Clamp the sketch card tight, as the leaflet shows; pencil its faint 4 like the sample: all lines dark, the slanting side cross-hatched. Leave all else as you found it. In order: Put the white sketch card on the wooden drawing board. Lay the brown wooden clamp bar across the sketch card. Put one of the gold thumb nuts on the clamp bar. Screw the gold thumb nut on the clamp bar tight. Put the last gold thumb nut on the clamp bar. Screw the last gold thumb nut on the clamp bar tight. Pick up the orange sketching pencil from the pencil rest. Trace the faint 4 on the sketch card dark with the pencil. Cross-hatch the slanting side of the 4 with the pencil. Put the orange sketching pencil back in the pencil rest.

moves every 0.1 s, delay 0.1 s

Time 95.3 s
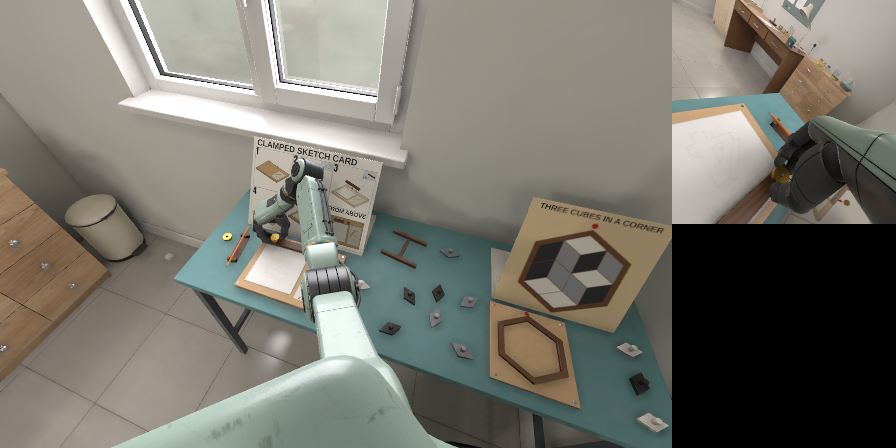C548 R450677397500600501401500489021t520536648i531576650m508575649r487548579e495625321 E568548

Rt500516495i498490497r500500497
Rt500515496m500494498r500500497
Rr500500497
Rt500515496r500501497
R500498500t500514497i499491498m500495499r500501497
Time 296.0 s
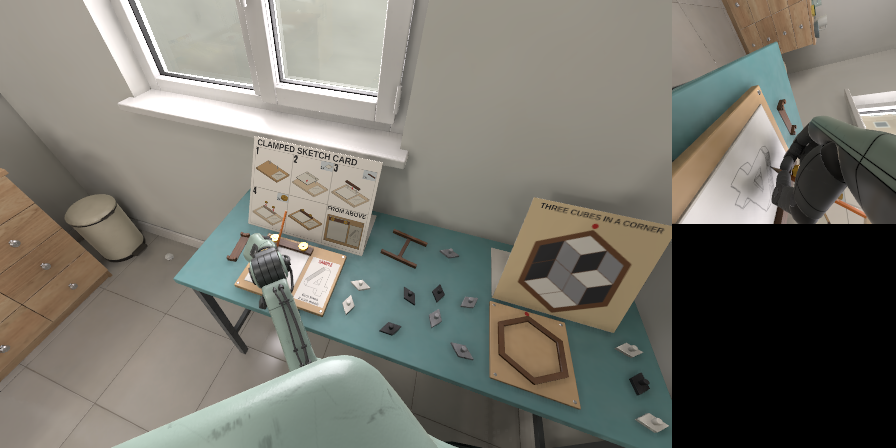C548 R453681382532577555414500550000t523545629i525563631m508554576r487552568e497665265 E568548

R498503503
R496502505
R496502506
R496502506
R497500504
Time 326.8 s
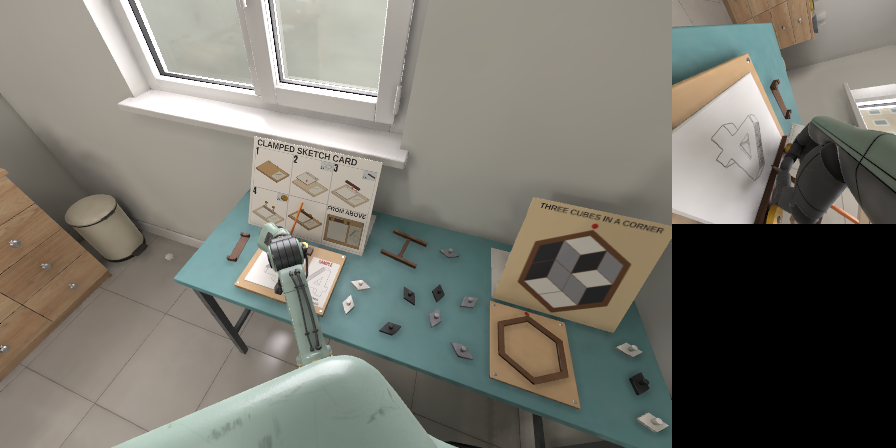C548 R461679391532577556414500550000t523545629i525563631m508554576r487552568e498663272 E568548

hold
hold
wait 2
R499500494
R497501486
R496503479
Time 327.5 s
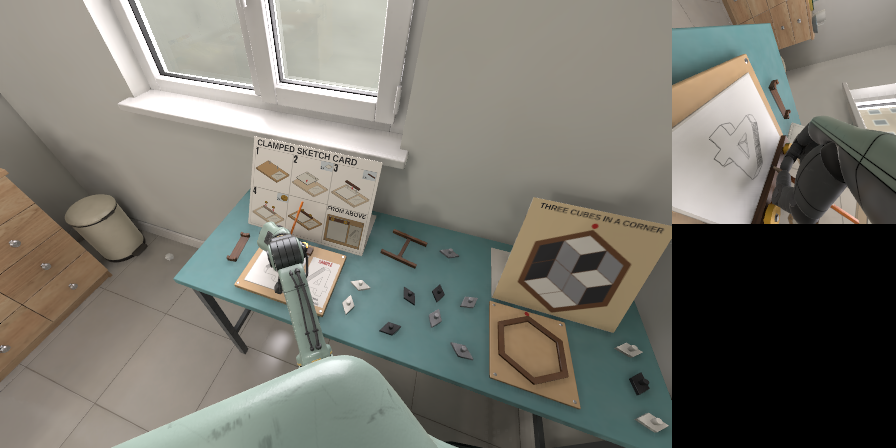C548 R461678390532577555414500550000t523545629i525563631m508554576r487552568e498664271 E568548

R496504474
R495504474
R496505477
R498504484
R498503491
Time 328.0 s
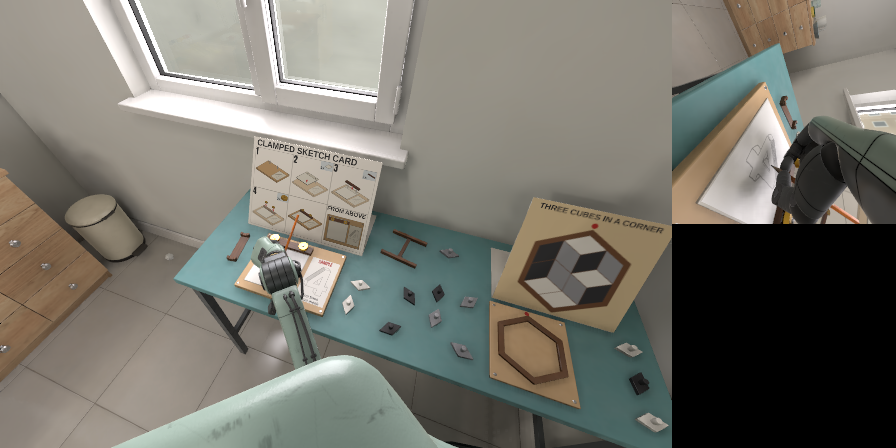C548 R458680377532576556414500550000t523545629i525563631m508554576r487552568e500667261 E568548

hold
hold
hold
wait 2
R500501500
R500502499
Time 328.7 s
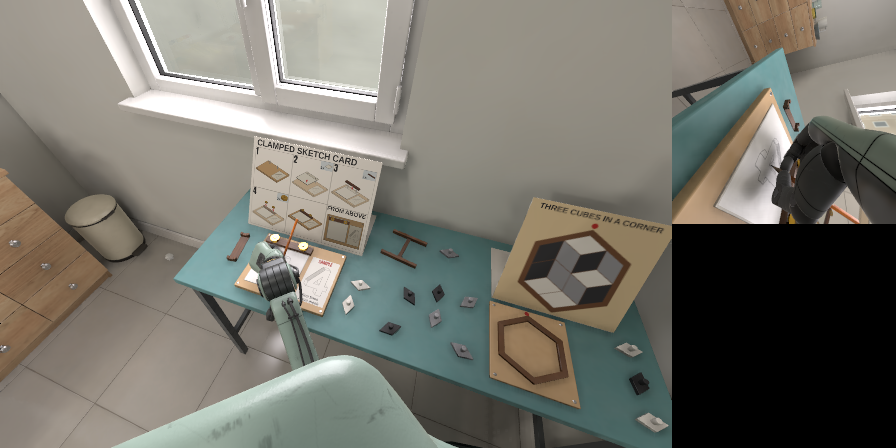C548 R458681375532577556414500550000t523545629i525563631m508554576r487552568e500667259 E568548

R500503499
hold
hold
hold
hold
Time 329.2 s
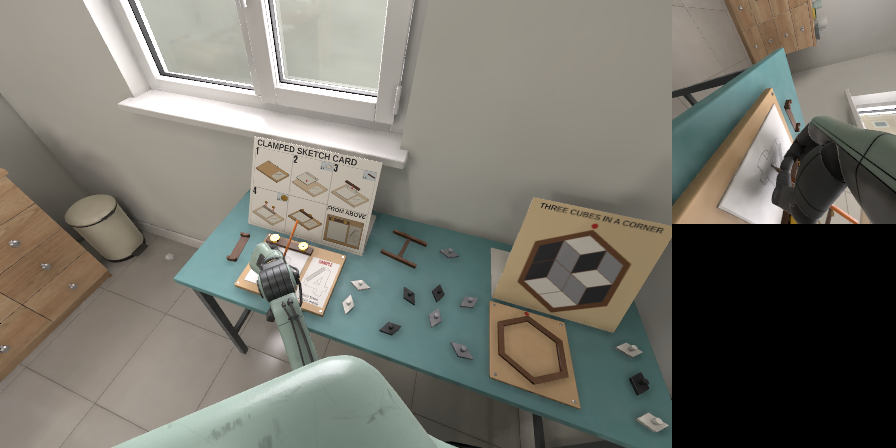C548 R458682375532577555414500550000t523545629i525563631m508554576r487552568e500667258 E568548

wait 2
R500501501
R499501501
R496501502
R494501502
R493501503
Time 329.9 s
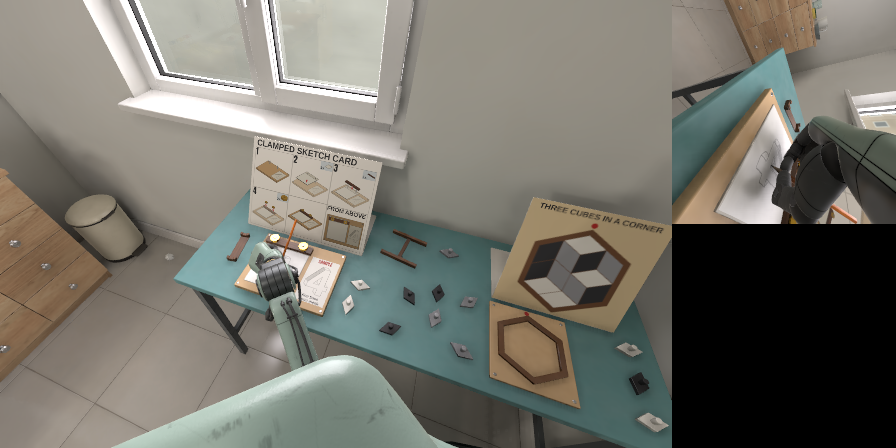C548 R457682375532577555414500550000t523545629i525563631m508554576r487552568e500667259 E568548

R493501503
R493500502
R494500502
R496501502
hold
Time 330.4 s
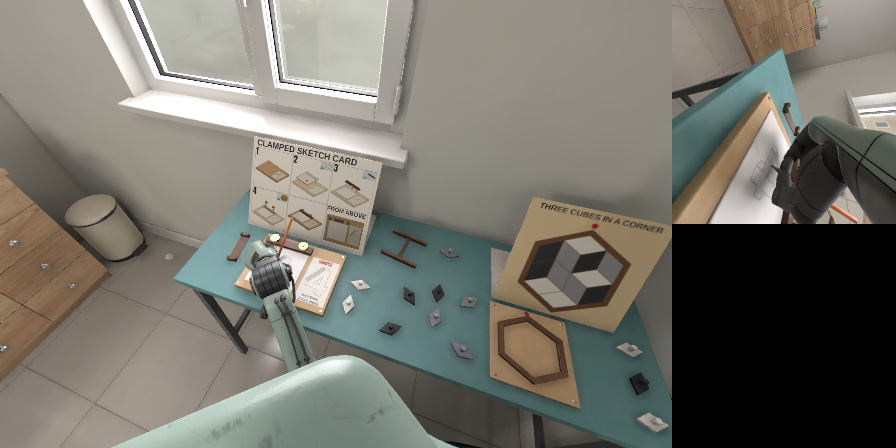C548 R454682376532577555414500550000t523545629i525563631m508554576r487552568e498667261 E568548

hold
R499500500
R499498500
R499496499
R493496497
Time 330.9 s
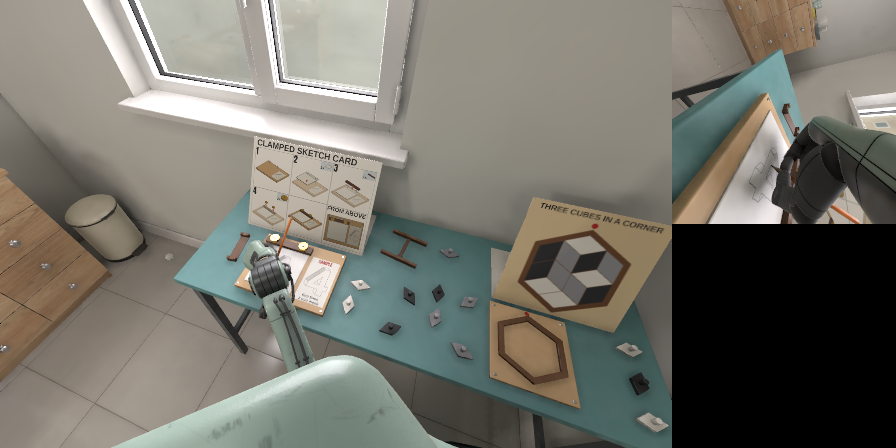C548 R453681376532577555414500550000t523545629i525563631m508554576r487552568e498667261 E568548

R487498494
R488500494
R493501497
R497501499
hold
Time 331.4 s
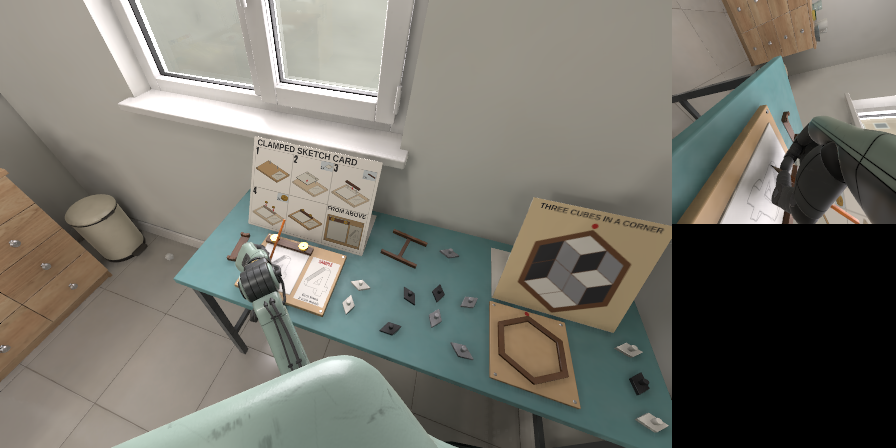C548 R449681374533577555414500550000t523545629i525563631m508554576r487552568e497666261 E568548

R500501500
R500502500
R500503500
hold
hold
hold
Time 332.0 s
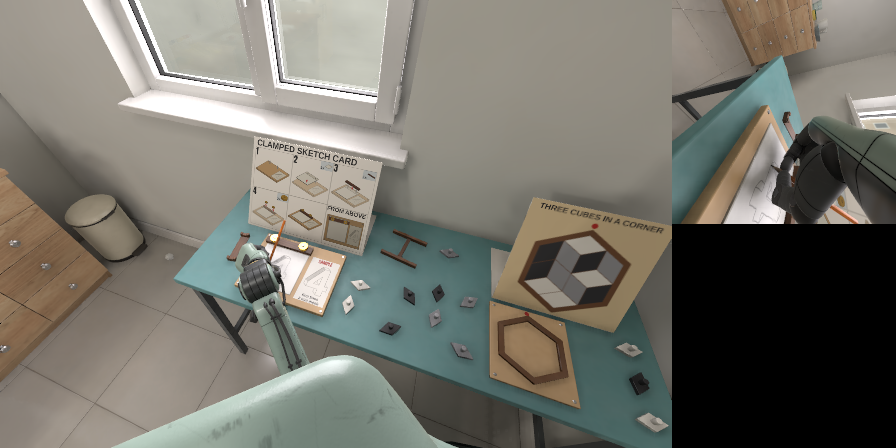C548 R448682374532577555414500550000t523545629i525563631m508554576r487552568e497666261 E568548

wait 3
R500501500
R499501501
R498501503
R497501505
R496500506
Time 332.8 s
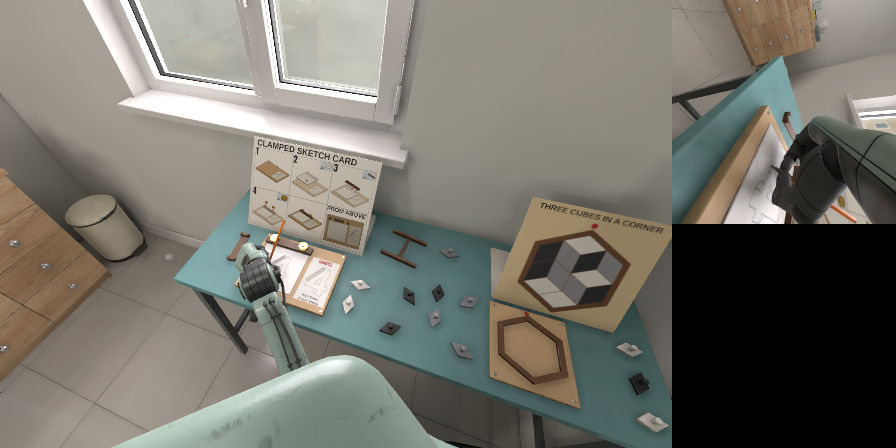C548 R448682375532577555414500550000t523545629i525563631m508554576r487552568e496666261 E568548

R496500506
hold
R499501501
R500501500
Rt501514495i505480481
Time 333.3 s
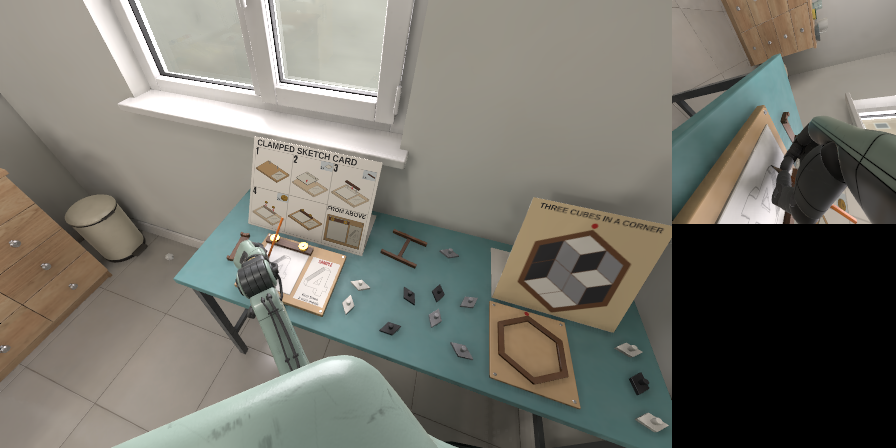C548 R446682377532577555414500550000t523545629i525563631m508554576r487552568e495666263 E568548

R501501503
R502501505
R503500506
R503500506
R502501506
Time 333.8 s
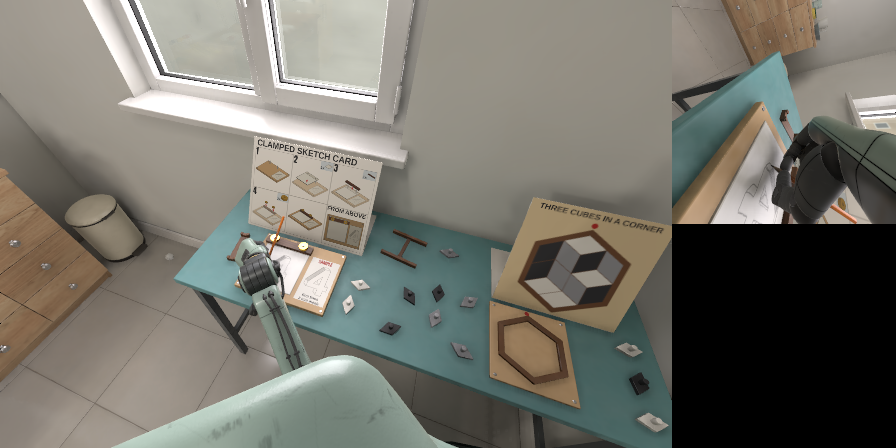C548 R447682379532577555414500550000t523545629i525563631m508554576r487552568e495665264 E568548

R501501505
hold
R501501501
hold
R501500501
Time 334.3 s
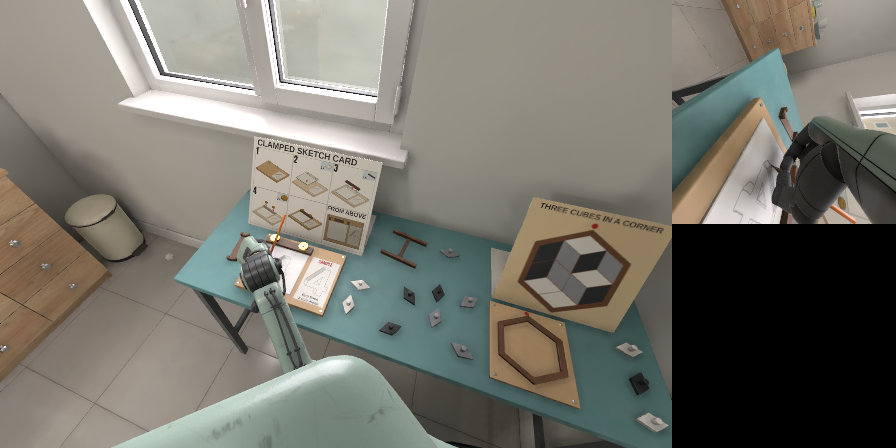C548 R448682380532577555414500550000t523545629i525563631m508554576r487552568e495665265 E568548

R500498501
R501495502
R508492507
R515491514
R517492518
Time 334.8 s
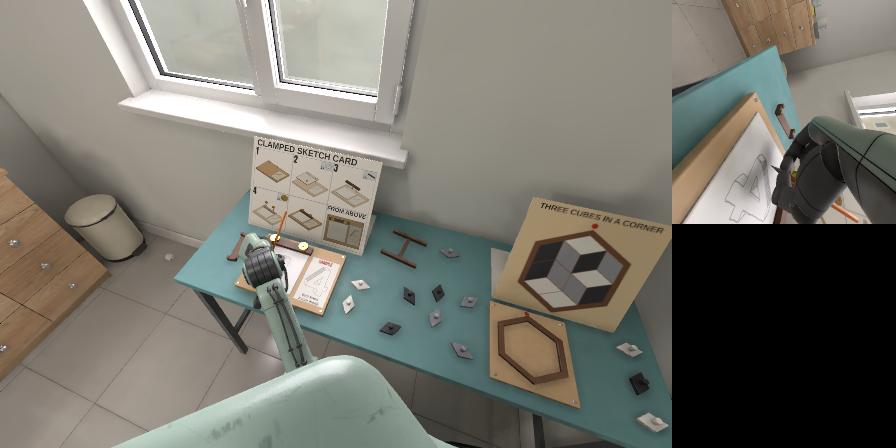C548 R451679383532577555414500550000t523545629i525563631m508554576r487552568e495665267 E568548

R515493517
R509496510
hold
hold
hold
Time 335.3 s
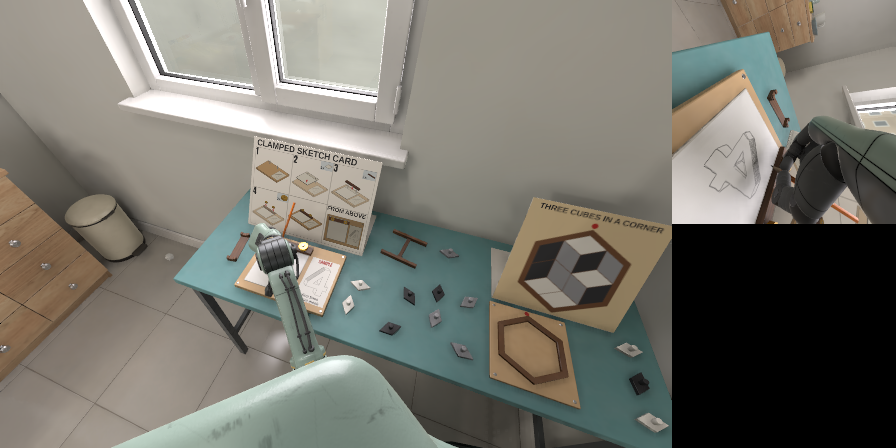C548 R456677388532577555414500550000t523545629i525563631m508554576r487552568e496663271 E568548

hold
R487492498493498503500
R472486495485495507500
R461492494479493509500
R456502493476491510500
R453505492474490511500
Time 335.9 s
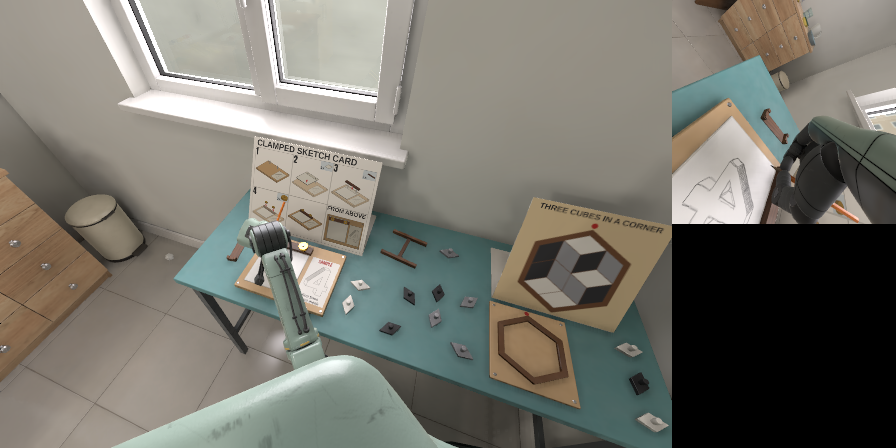C548 R445674386522588541410502545000t523545629i525563631m508554576r487552568e491658281 E568548

R454506492474490510500
R459506493477491509500
R464506494480492509500
R472506495485494508500
R484507497491497505500
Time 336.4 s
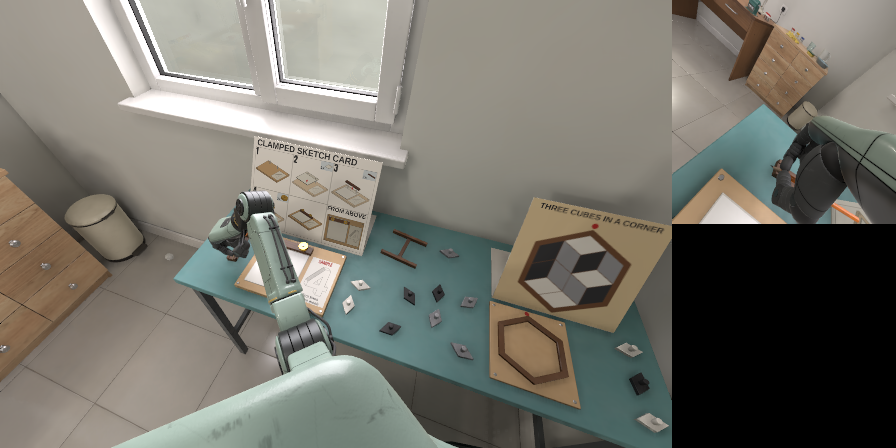C548 R421679381502600501404502527000t523545629i525563631m508554576r487552568e483644300 E568548

R493507498
hold
hold
hold
hold
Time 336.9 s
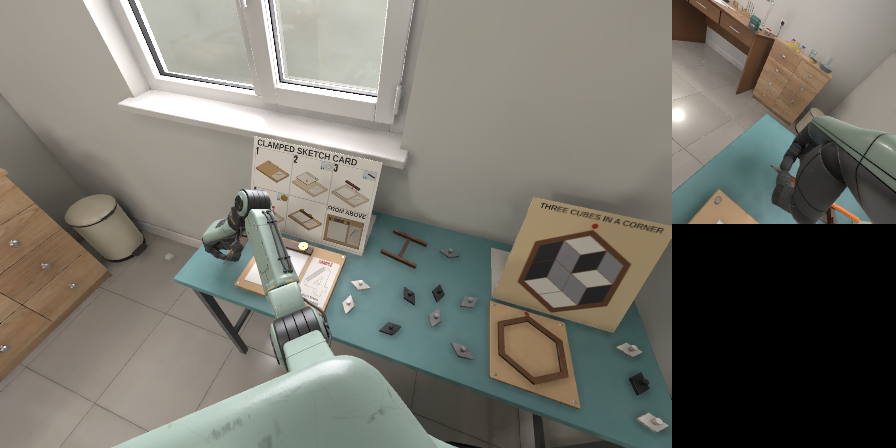C548 R416681379498600493403500525000t523545629i525563631m508554576r487552568e481641303 E568548

hold
R500505500499500500500
R500509500
R500511500499500500500
R500510500
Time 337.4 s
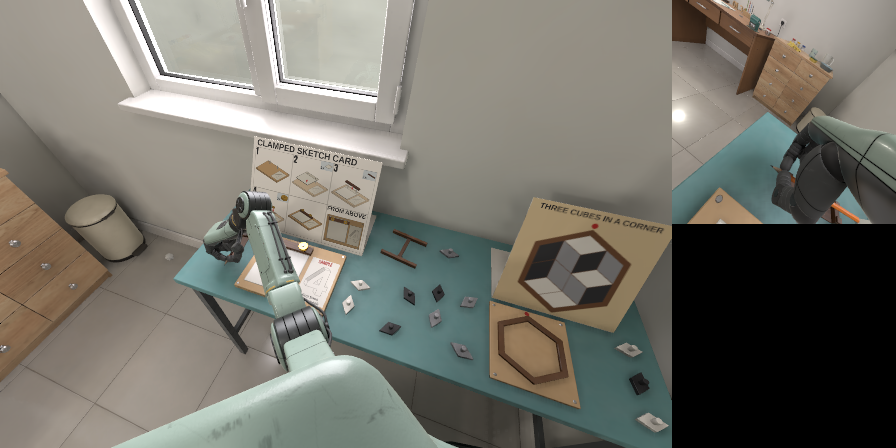C548 R416684379498600492403500525000t523545629i525563631m508554576r487552568e481641303 E568548

R500508500
R501506499t500510497i503484488
Rt500503499i501494496
R500500500t500499500i500501500
hold
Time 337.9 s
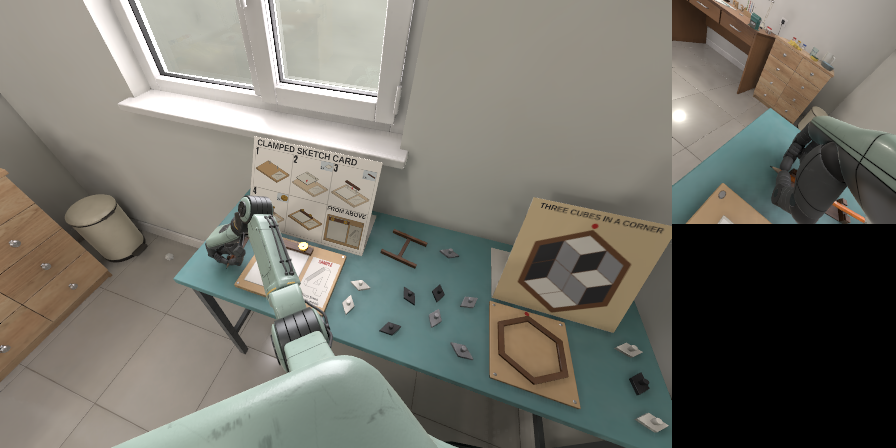C548 R416687379498600492403500525000t523545629i525563631m508554576r487552568e481641303 E568548

Rt500499500i500501500
Rt500499500i500501500
R500500500t500497500i500503500
Rt500493500i499508500m500499504r500499503
Rt499491501i498510500m500498508r500498507
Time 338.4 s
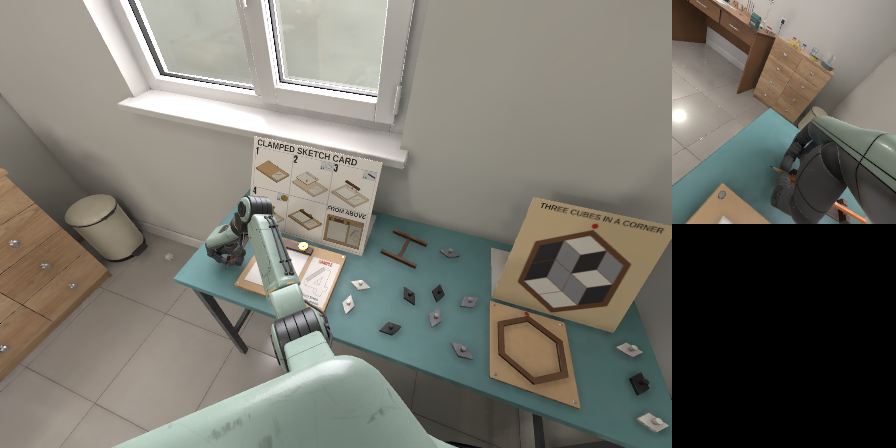C548 R416687379498600492403500525000t523542629i525566631m508554576r487552568e481641303 E568548

Rt499494500m500498509r500497508
Rt499499499m500500508r500498507
Ri500501499m500500506r500499505
Rm500500503
Rt500501500m500500502
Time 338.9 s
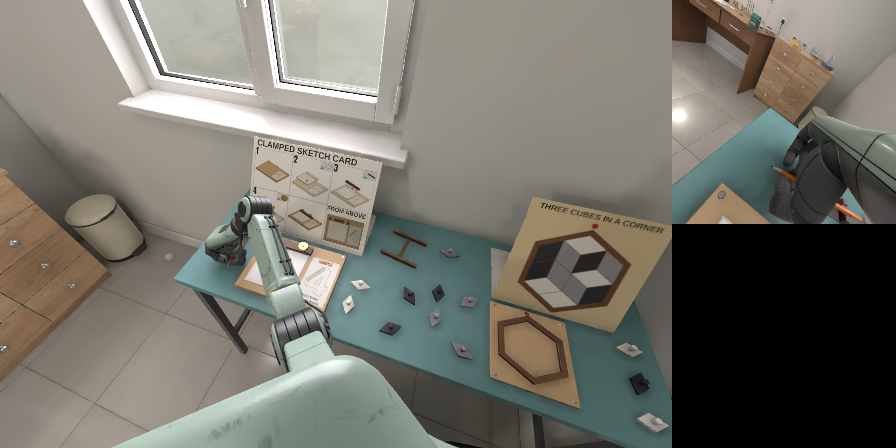C548 R416687379498600492403500525008t522536628i524575631m508552588r487548579e481641303 E568548

Rr500500501
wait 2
R500495500
R500490500
R500486500
R501482498t500498500i499502500
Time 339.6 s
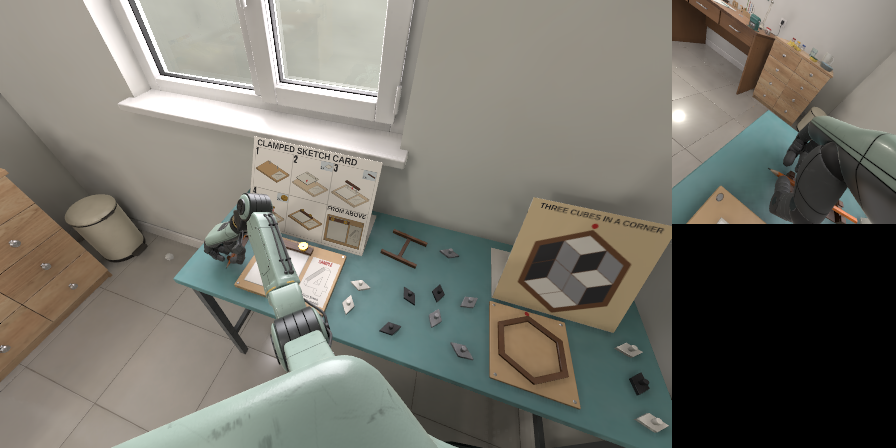C548 R416684379498600492403500525008t522537628i524576630m508552589r487548580e481641303 E568548

R505475493t500496500i499504500
R510470486t500498500i500502500
R512468483t500496500i499504500
R512468482499499500500t501498500i500502500
R511468482t500495500i499505500
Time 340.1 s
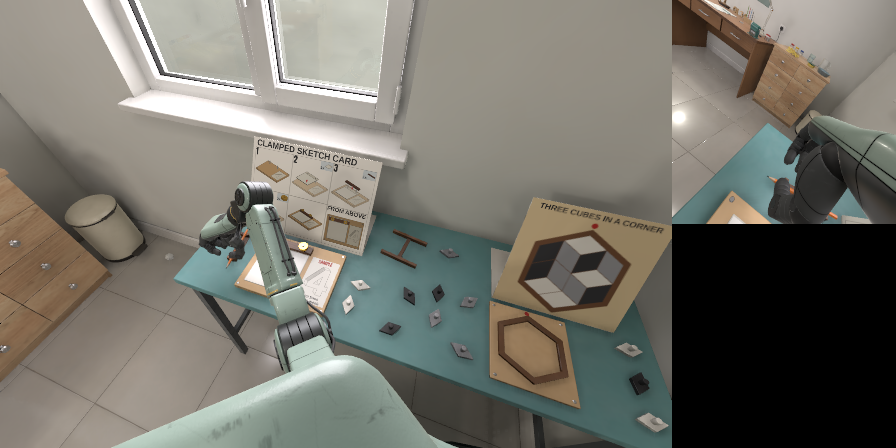C548 R420669373498600493403500525014t522533628i523580630m508552589r487548580e483643301 E568548

R511469484t500498500i500501500
R508478488t500496500i500504500
R505488493t500494500i499506500
hold
hold
